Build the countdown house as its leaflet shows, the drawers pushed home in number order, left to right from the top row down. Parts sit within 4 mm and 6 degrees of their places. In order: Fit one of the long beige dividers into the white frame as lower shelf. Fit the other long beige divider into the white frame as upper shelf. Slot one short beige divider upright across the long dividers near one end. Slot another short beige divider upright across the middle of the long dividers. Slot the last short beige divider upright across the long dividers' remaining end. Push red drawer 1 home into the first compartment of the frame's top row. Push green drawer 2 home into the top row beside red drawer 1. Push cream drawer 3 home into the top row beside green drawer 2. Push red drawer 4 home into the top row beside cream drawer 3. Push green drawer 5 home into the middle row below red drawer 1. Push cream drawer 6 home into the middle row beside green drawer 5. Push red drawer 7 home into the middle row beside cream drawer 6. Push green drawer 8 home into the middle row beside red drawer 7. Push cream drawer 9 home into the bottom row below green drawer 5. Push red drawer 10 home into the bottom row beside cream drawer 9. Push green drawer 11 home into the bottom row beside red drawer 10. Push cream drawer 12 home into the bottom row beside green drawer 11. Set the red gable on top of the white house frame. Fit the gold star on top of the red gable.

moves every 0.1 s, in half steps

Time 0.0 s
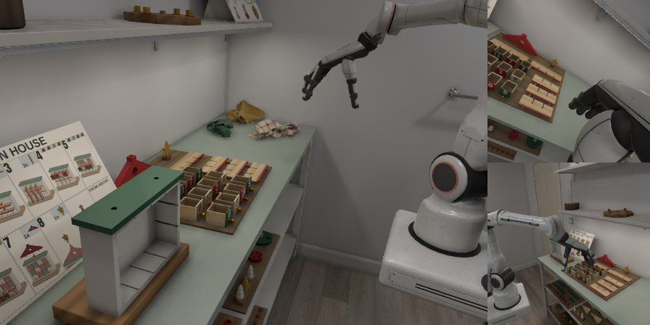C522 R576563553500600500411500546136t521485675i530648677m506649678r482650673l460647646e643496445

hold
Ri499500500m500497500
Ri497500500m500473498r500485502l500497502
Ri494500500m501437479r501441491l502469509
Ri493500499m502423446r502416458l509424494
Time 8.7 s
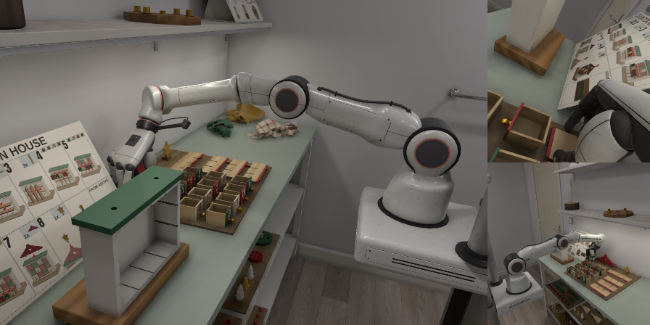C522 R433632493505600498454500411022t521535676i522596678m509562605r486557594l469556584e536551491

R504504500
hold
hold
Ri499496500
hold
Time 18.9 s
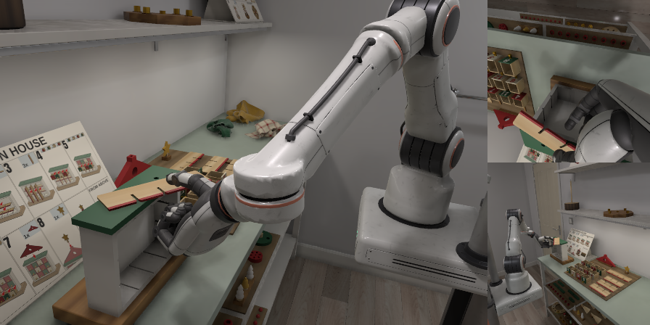C522 R474584407434500575500600500023t521536676i522598678m509562605r486557594l470556584e577501419

R492498512498502500500
R488498512
R490498510500502500500
R494500506
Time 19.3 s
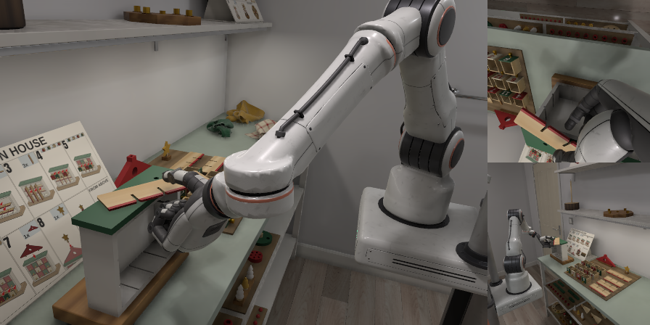C522 R471584410435500576500600500023t521536676i522598678m509562605r486557594l470556584e575501420

R498500504
hold
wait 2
Rt500504500i500494500
hold
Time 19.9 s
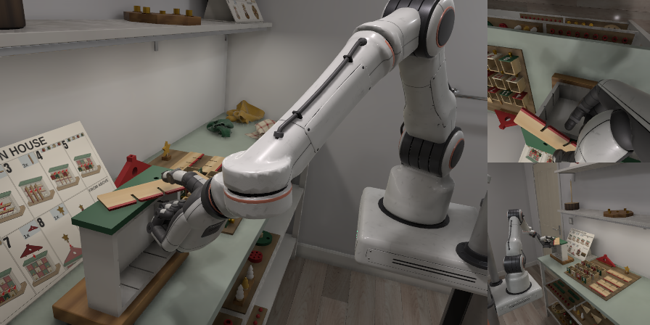C522 R471584410435500576500600500022t522536676i522597678m509562605r486557594l470556584e575502420

Rt500504500i500494500
Rt500504500i500494500
Ri500494500
Rt499503500i500494500
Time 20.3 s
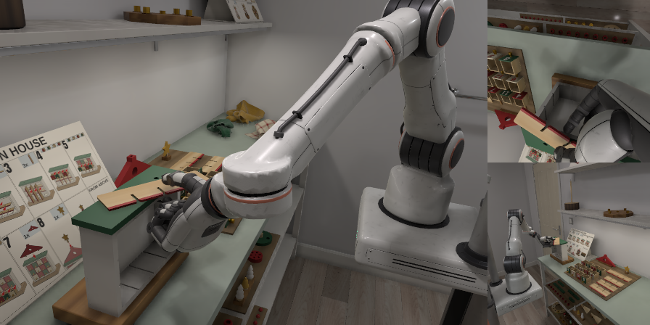C522 R471584410435500576500600500012t522541676i522588679m509562606r486557594l470556584e575502420

Rt500504500i501494500
Rt500504500i501494500
Rt500504500i501494500
Rt500504500i501494500
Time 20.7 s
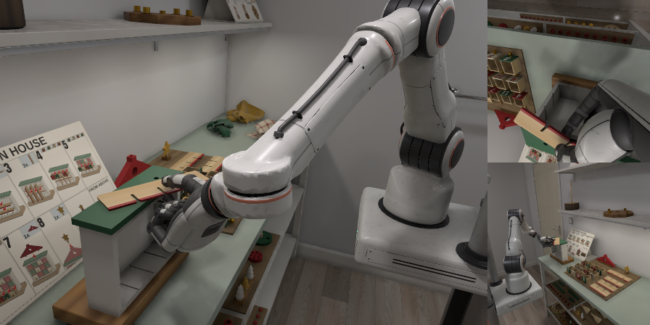C522 R471584410435500576500600500004t522546676i523581679m509562606r486557594l470556584e575502420

Rt500504500i501494500
Rt500504500i501494499
Rt500504500
Rt500504500i500497500
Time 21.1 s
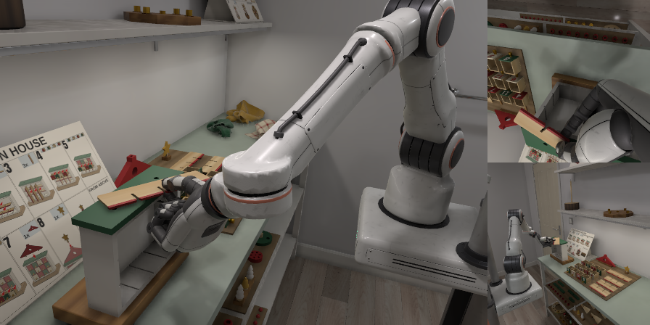C522 R471584410435500576500600500000t522550677i524575678m509562606r486557594l470556584e575502420

Rt499505500i499501500
Rt500505499i501494498m500500499r500500499l500500499
Rt501510496i502487495m500500495r500500496l500500496
Rt502514494i504481492l501500496
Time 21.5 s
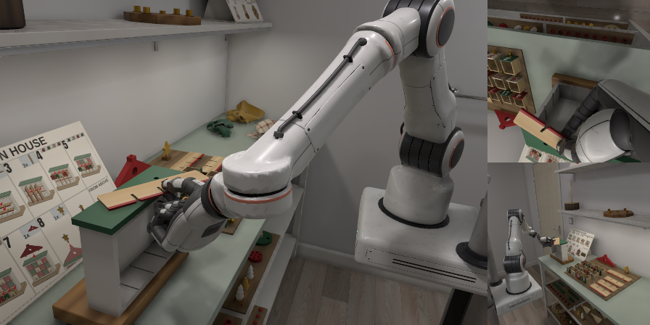C522 R471584410435500576500600500000t521553676i524574678m509562604r486557593l470556583e575502420

R502496502i503483493m500500495r500500496l501501496
R504494500t501516495i502483494m500500495r500500496l501501496
R510488500r500500496
R520480495498498500500m500500496r500501496l500501497
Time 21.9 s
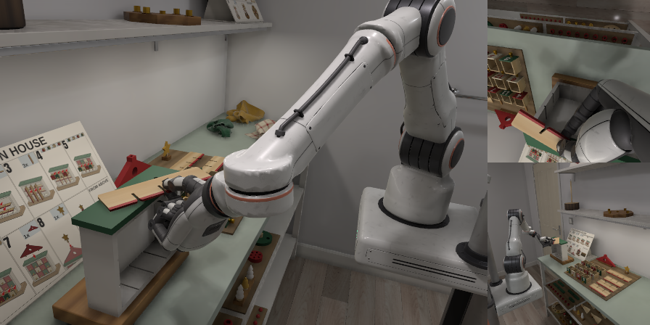C522 R472583410435500576500600500000t521553676i524572678m509562597r486557587l470557578e576501420

R536474491498492500500t502516495m500500496r500501496l500501497
R553472484496486500500
R565480479496484498500m500500496r499501496l500501497
R569490479496484498500m500501496l500501497
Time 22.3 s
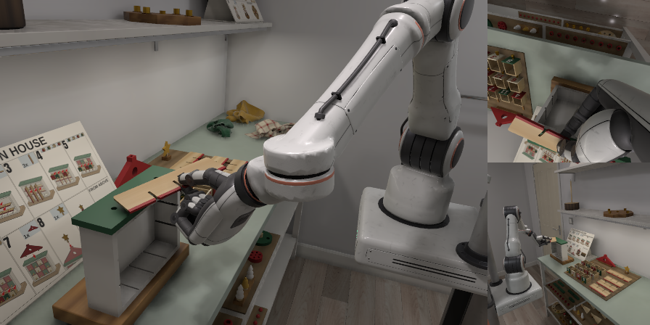C522 R480579406430502571500600498000t521553676i524572678m509562594r486558583l470558575e585494424

R559508482496484498500
R543526486494484498500m500502498r500502498l500501499
R528548491496484498500
R512566498496484498500
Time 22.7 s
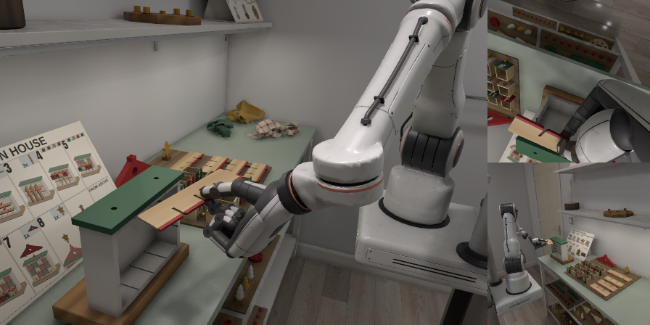C522 R491584401420505560502600494000t521553676i524572678m509564589r486560580l469560572e592490427

R498582502494482498500r499502499
R486590507494480496500
R480592509494480496500
R476586511494480496500
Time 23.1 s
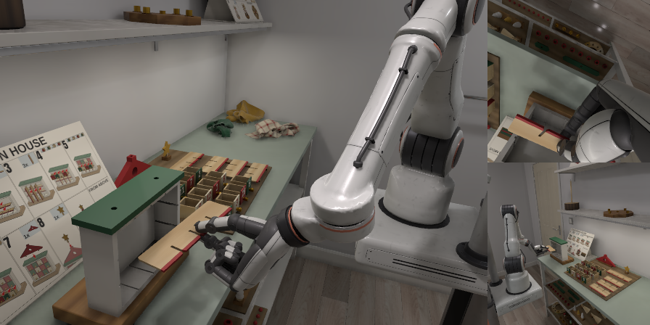C522 R488603401413507549504600491000t521553676i524572678m509564589r485561579l469560572e588493424

R475574513494480496500
R473554515494482496500
R477532513496488496500
R484514509498492498500
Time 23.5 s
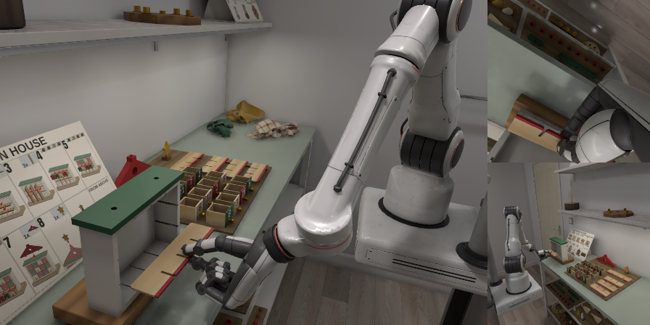C522 R482616403408510539506599489000t521553676i524572678m509564589r485561579l469560572e582496423

R492502504
hold
hold
R500498502
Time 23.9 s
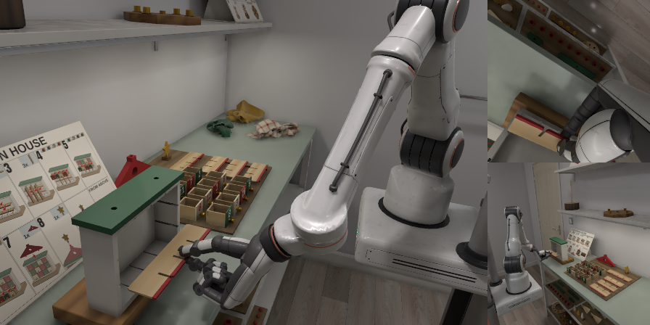C522 R481616403408510537507599489000t521553676i524572678m509564589r485561579l469560572e582496424

hold
hold
R500500502498500500500
R498500502496500502500
R496502502496502506500
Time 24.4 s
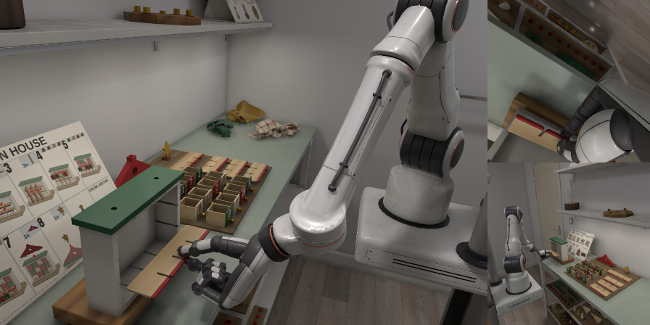C522 R480617403408510537505599487000t521553676i524572678m509564589r485561579l469560572e582496424

R494504502494502506500
R494504502494500504500t504516495
R498500504496500504500
R500500504
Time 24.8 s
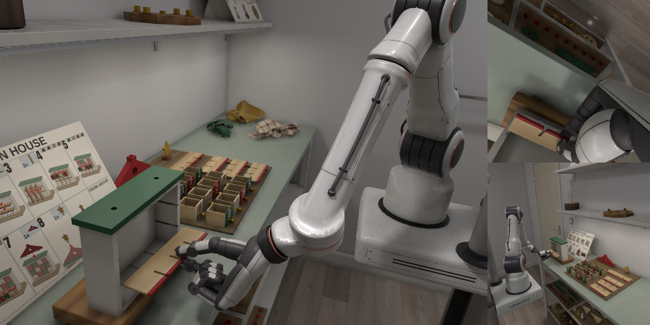C522 R479617404408508538502599484000t521553676i524572678m509564589r485561579l469560572e580496424

hold
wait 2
R500498502
R496500502
R492500502
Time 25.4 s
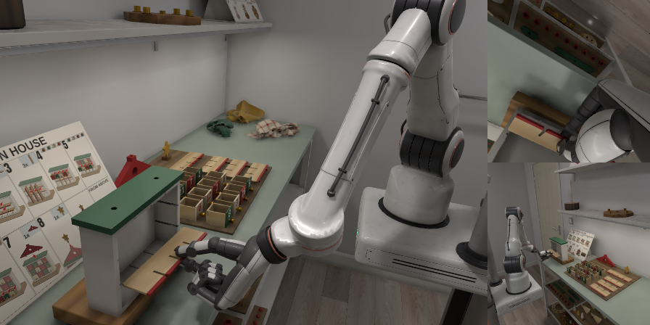C522 R478618404408508537502599484000t521553676i524572678m509564589r485561579l469560572e580497424

R492500504
R492498506
R492498506
R494498502
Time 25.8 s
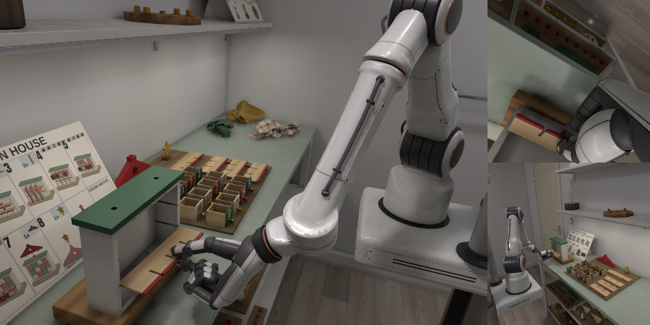C522 R476618405408508537502599484000t521553676i524572678m509564589r485561579l469560572e579497424

R496498498
R498496500500498500500
R498496504502496500500
R498496508502494500500
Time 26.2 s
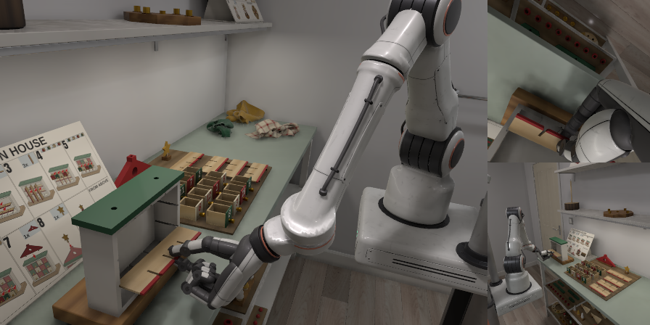C522 R475618404407507536502599485000t521553676i524572678m509564589r485561579l469560572e579497424

R496498508502494500500
R498498508500496500500
R498498508
R498498510
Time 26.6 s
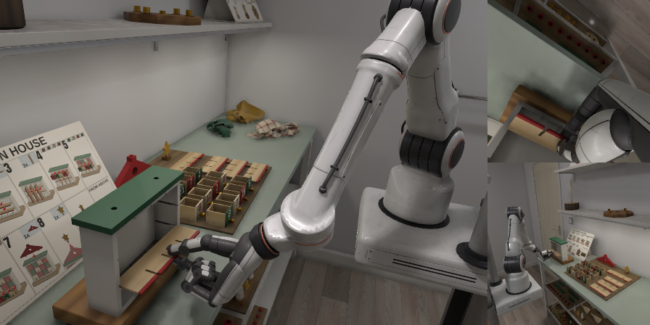C522 R475617405406507533503599485000t521553676i524572678m509564589r485561579l469560572e579496425

R496500506
R494500504
R492498504
R490498506
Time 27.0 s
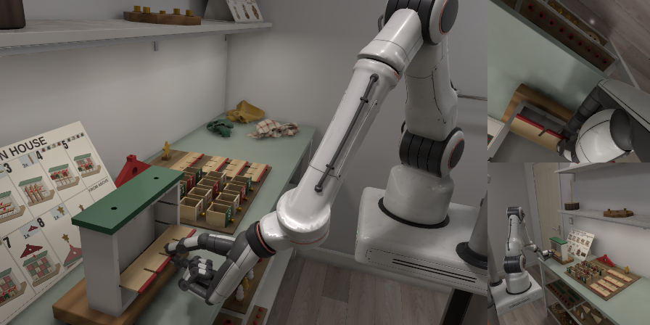C522 R473617406406507533503599485000t521553676i524572678m509564589r485561579l469560572e578497426

R490498506
R492498504
R492498504
R492498504
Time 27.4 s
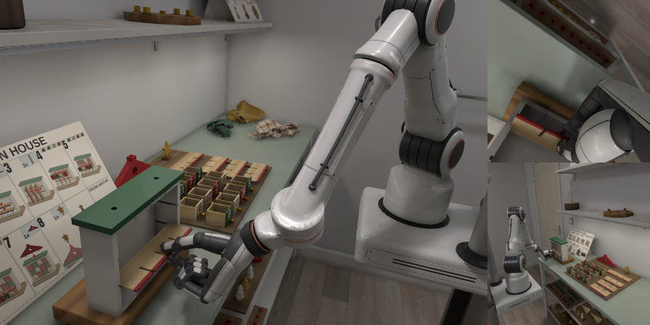C522 R471618407406507533503599485000t521553676i524572678m509564589r485561579l469560572e577497426

R492498504
R492498506
R492498506
R492498504
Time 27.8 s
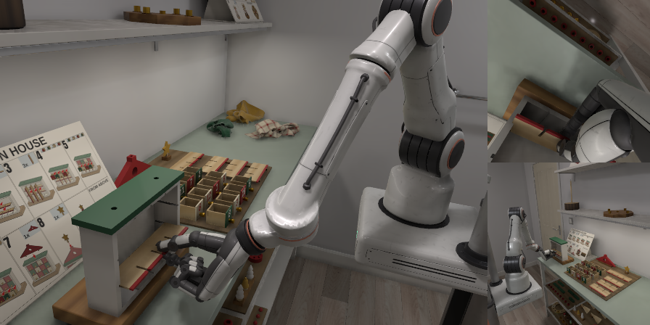C522 R469618408406507533503599485000t521553676i524572678m509564589r485561579l469560572e576498426

R492498504
R490498506
R490498506
R492498504
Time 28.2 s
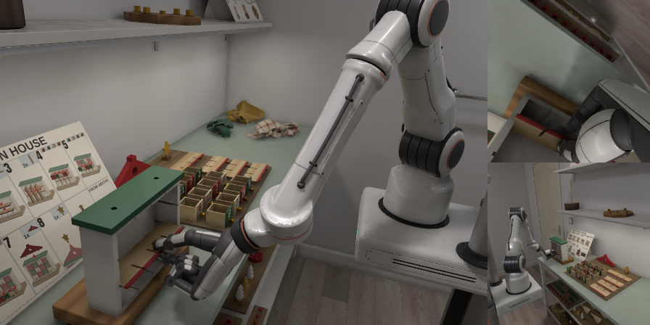C522 R466617409406507533503599485000t521553676i524572678m509564589r485561579l469560572e575498427

R492498504
R492500506
R492500506
R492498506
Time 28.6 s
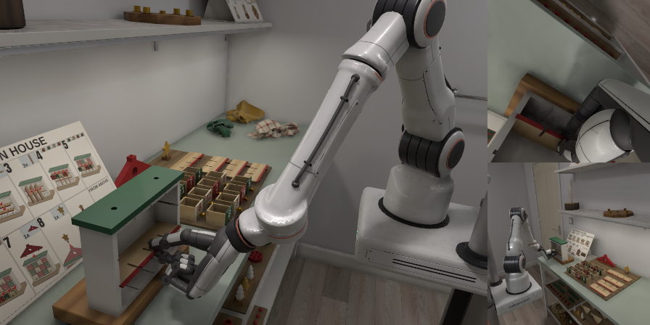C522 R464618409406507533503599485000t521553676i524572678m509564589r485561579l469560572e574499427

R490498506
R492498504
hold
hold
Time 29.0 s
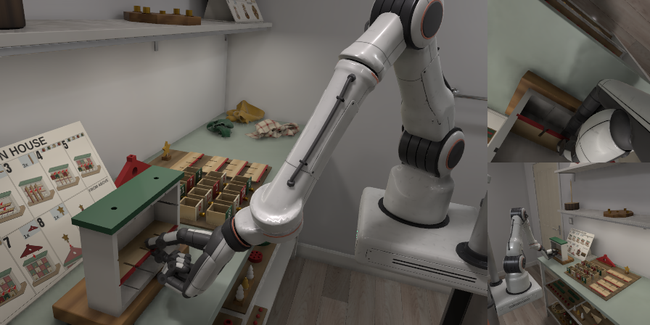C522 R463618410406507533503599485000t521552676i524572678m509564589r485561579l469560572e573499427

hold
Rt502508498i501492497
Rt500499500i500499500
Ri500501500
Rt500499500i500501500
Rt500498500i499505501
Rt500498500i498510502
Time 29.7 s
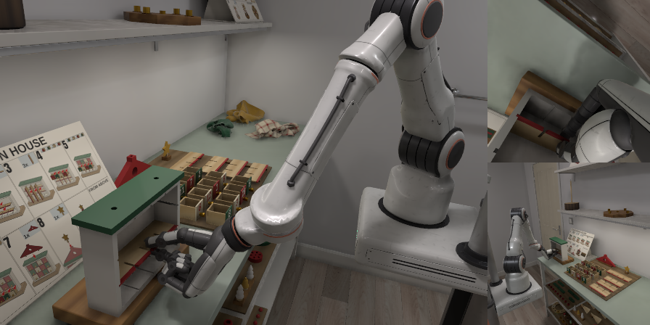C522 R463618410406507533503599485000t521550677i524572678m509564589r485561579l469560572e573499427

Rt501492500i498517500m500498506r500497504l501497503
Rt501487500i497523499m500499508r501496505l500498504
Rt501485500i499519498m500500507r501497509l501497508
Rt500491500m499501506r500499506l501499505
